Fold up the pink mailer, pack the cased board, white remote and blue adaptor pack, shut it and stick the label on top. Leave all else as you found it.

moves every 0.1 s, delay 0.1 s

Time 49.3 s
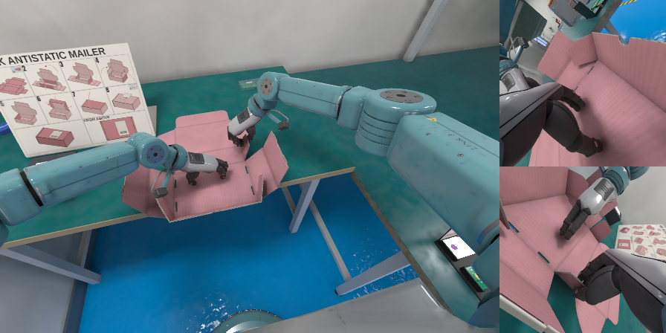C552 R495625377508597524402513482005t515537624i521557625m504556625e557557320 L468632345496598521405503467071t515497624i521411626m504411625e404564277 E486552

Rt500499500m500497500
Rt501512496i499492497m500496498
Rt503525489i499484492m500493495
Rt504534482i498479488m501489493
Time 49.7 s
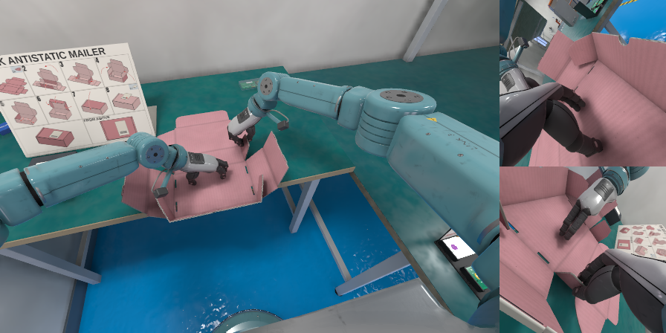C552 R495624377508597524402512482000t515539624i521554626m504554626e557557320 L468632345496598521405503467071t515497624i521411626m504411625e404564277 E486552

Rt504531484
Ri496478489m501488494
hold
hold
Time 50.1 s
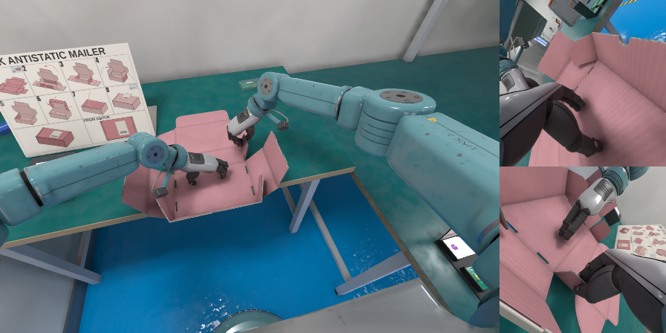C552 R494624377507597524402512482000t516541623i522554625m505554625e557557320 L468632345496598521405503467071t515497624i521411626m504411625e404564277 E486552

hold
R502498497505500500500
R502494491511500501500
R502493486514500503500e539487500
R502494483514501503500
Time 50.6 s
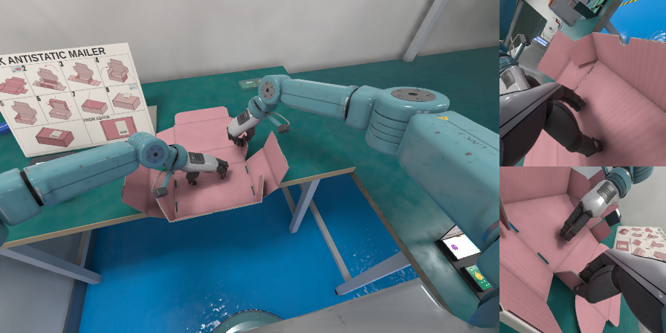C552 R495623375507595531402513482000t516541623i522553625m504554625e564556320 L468632345496598521405503468071t515497624i521411626m504411625e404564277 E486552

R502496481513501503500
R501499480513500504500
R502501478514499504500
R503503477514499504500
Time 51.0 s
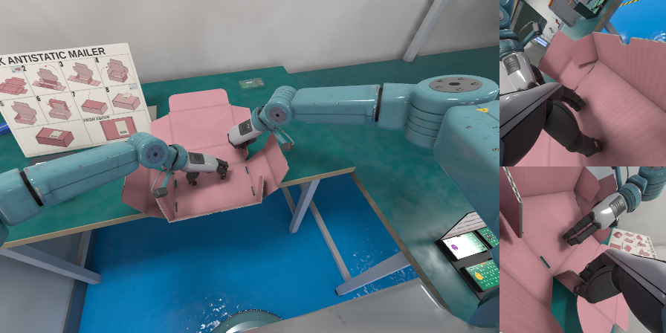C552 R495621370502586551402511486000t515541623i522553625m504553625e576551319 L468632345496598520405503468071t515497624i522411626m504411625e404564277 E486552

R504506477514500504500
R505508478513500504500
R505509479
R505510481500500500500
